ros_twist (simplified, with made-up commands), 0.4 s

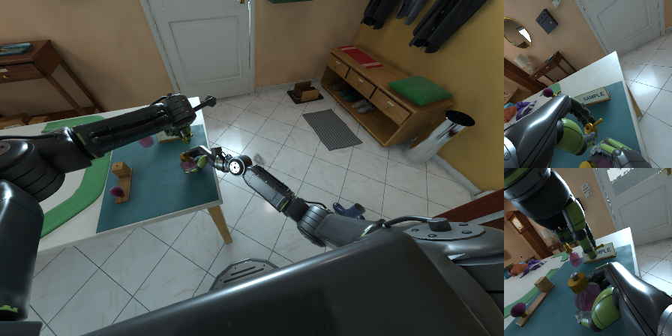R 539 108 42, 1 91 -40, 100 2 7, 45, tips 15 15 124, 22 74 125, 4 76 125, -12 76 121, -28 71 109. L 604 87 111, 6 2 -100, -90 -43 -6, 13, tips 15 -33 124, 24 -59 125, 6 -62 125, -9 -41 58, -21 -40 52. Base. Camera 93 -20 568, 56 -16 -81, -28 -96 0

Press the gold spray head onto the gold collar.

right_twist: {linear: {x: 0.000, y: 0.001, z: 0.000}, angular: {x: 0.00, y: 0.00, z: 0.00}}
right_gripper: {position: 0.030}
right_thumb: {thumb_x: 0.003, thumb_y: 0.011, thumb_z: -0.006}
right_index: {index_x: 0.000, index_y: -0.005, index_z: -0.003}
right_middle: {middle_x: 0.000, middle_y: -0.003, middle_z: 0.000}
right_ring: {ring_x: 0.000, ring_y: 0.000, ring_z: 0.000}
right_little: {little_x: 0.000, little_y: 0.000, little_z: 0.000}
left_twist: {linear: {x: -0.134, y: 0.030, z: 0.068}, angular: {x: 0.00, y: 0.02, z: -0.67}}
left_gripper: {position: 0.000}
left_thumb: {thumb_x: 0.000, thumb_y: 0.000, thumb_z: 0.000}
left_index: {index_x: 0.000, index_y: 0.000, index_z: 0.000}
left_middle: {middle_x: 0.000, middle_y: 0.000, middle_z: 0.000}
left_ring: {ring_x: -0.002, ring_y: -0.005, ring_z: -0.006}
left_little: {little_x: -0.001, little_y: -0.004, little_z: -0.005}
cmd_vel: {linear: {x: 0.000, y: 0.000}, angular: {z: 0.000}}
